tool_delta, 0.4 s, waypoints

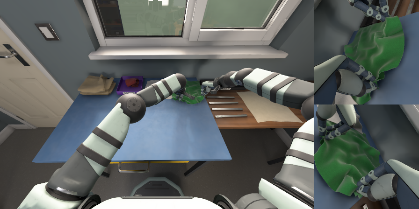R 294 462 494, -1 100 2, -42 -2 91, 0, tips 12 32 104, 19 39 104, 4 38 106, -11 38 102. L 152 492 480, 0 100 0, -44 0 -90, 0, tips 11 -29 105, 18 -42 105, 3 -42 106, -11 -38 102. Base. Head 0 49. Camera 1328, 0 75 66, 100 0 0

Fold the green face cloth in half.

R512476474500500500501t503520491i497488495m500494497r500500500 L499521456501500500499t504476490i498514494m502508496r500500500 B500500500 E504501
